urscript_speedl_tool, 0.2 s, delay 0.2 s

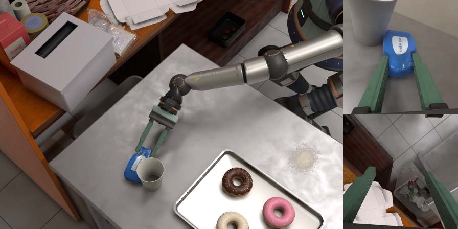R 207 1027 1247, 0 100 0, 6 0 -100, 80. L -127 1200 648, -48 38 -79, -87 -34 36, 35. Camera 1225, -3 84 54, 100 4 0

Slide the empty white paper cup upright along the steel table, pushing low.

speedl(in_tool([0.000, 0.000, 0.000, 0.00, 0.00, 0.00]), a=5) # right
rq_move(0) # right
speedl(in_tool([-0.005, 0.016, 0.006, 0.00, 0.00, 0.00]), a=5) # left
rq_move(145) # left
